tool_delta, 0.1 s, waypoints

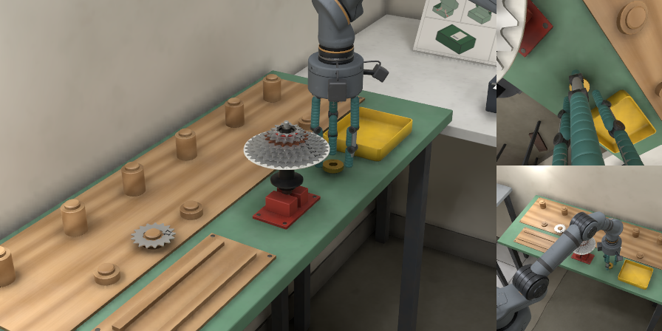R 140 749 1395, 0 100 0, -85 0 53, 50. Base. Camera 775, -1 48 88, 100 3 0

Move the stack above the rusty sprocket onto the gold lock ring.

R501500449500500500504
